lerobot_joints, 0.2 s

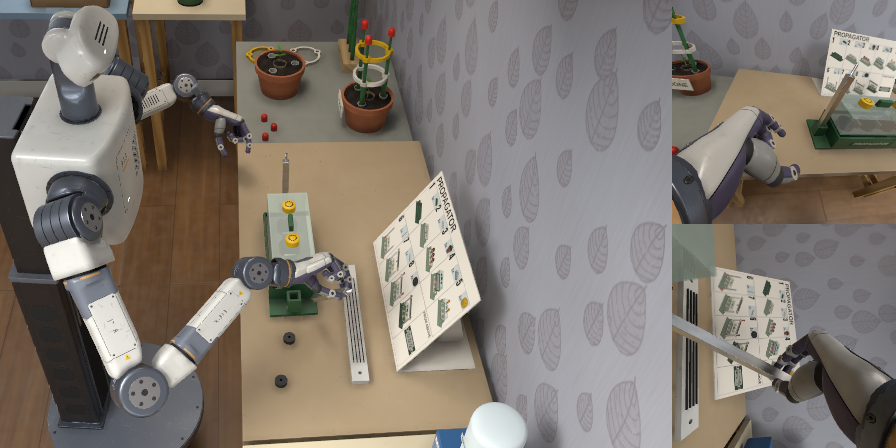R joints 27 37 -44 118 1 -48 0, 597 -123 998, 75 -20 -63, 50 79 34, 11, tips 15 30 124, 24 56 126, 6 56 125, -10 42 56, -22 41 51. L joints -38 19 52 118 87 -69 0, 299 421 921, 24 -67 -71, -94 -34 0, 33, tips 15 -14 124, 15 -80 125, 6 -44 75, -10 -40 66, -21 -39 60. Torso joints 758. Camera 522 -1214 2295, 3 71 -71, 100 2 7
{"right_j1.pos": 27.3, "right_j2.pos": 37.1, "right_j3.pos": -44.3, "right_j4.pos": 117.6, "right_j5.pos": 1.1, "right_j6.pos": -47.9, "right_j7.pos": -0.1, "right_grip.pos": 11, "right_thumb_x.pos": 14.8, "right_thumb_y.pos": 30.3, "right_thumb_z.pos": 124.5, "right_index_x.pos": 23.8, "right_index_y.pos": 55.7, "right_index_z.pos": 126.2, "right_middle_x.pos": 5.8, "right_middle_y.pos": 56.2, "right_middle_z.pos": 125.0, "right_ring_x.pos": -10.1, "right_ring_y.pos": 42.0, "right_ring_z.pos": 56.5, "right_little_x.pos": -21.8, "right_little_y.pos": 40.9, "right_little_z.pos": 51.4, "left_j1.pos": -37.7, "left_j2.pos": 18.8, "left_j3.pos": 52.0, "left_j4.pos": 117.9, "left_j5.pos": 86.8, "left_j6.pos": -68.9, "left_j7.pos": 0.1, "left_grip.pos": 34, "left_thumb_x.pos": 15.2, "left_thumb_y.pos": -14.3, "left_thumb_z.pos": 124.2, "left_index_x.pos": 15.1, "left_index_y.pos": -79.7, "left_index_z.pos": 125.5, "left_middle_x.pos": 6.1, "left_middle_y.pos": -43.9, "left_middle_z.pos": 74.6, "left_ring_x.pos": -9.7, "left_ring_y.pos": -40.3, "left_ring_z.pos": 66.2, "left_little_x.pos": -21.0, "left_little_y.pos": -39.4, "left_little_z.pos": 59.6, "t1.pos": 758.1}

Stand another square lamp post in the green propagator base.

{"right_j1.pos": 27.4, "right_j2.pos": 40.5, "right_j3.pos": -48.6, "right_j4.pos": 124.2, "right_j5.pos": -4.1, "right_j6.pos": -42.9, "right_j7.pos": -7.1, "right_grip.pos": 0, "right_thumb_x.pos": 17.1, "right_thumb_y.pos": 50.7, "right_thumb_z.pos": 117.8, "right_index_x.pos": 21.3, "right_index_y.pos": 44.5, "right_index_z.pos": 121.9, "right_middle_x.pos": 5.4, "right_middle_y.pos": 47.4, "right_middle_z.pos": 121.0, "right_ring_x.pos": -10.6, "right_ring_y.pos": 42.5, "right_ring_z.pos": 56.0, "right_little_x.pos": -21.3, "right_little_y.pos": 40.5, "right_little_z.pos": 51.8, "left_j1.pos": -37.7, "left_j2.pos": 18.8, "left_j3.pos": 52.0, "left_j4.pos": 117.9, "left_j5.pos": 86.8, "left_j6.pos": -68.9, "left_j7.pos": 0.1, "left_grip.pos": 34, "left_thumb_x.pos": 15.3, "left_thumb_y.pos": -14.0, "left_thumb_z.pos": 124.2, "left_index_x.pos": 15.4, "left_index_y.pos": -79.2, "left_index_z.pos": 125.5, "left_middle_x.pos": 6.1, "left_middle_y.pos": -43.9, "left_middle_z.pos": 74.7, "left_ring_x.pos": -9.7, "left_ring_y.pos": -40.4, "left_ring_z.pos": 66.5, "left_little_x.pos": -21.6, "left_little_y.pos": -39.1, "left_little_z.pos": 58.9, "t1.pos": 758.1}
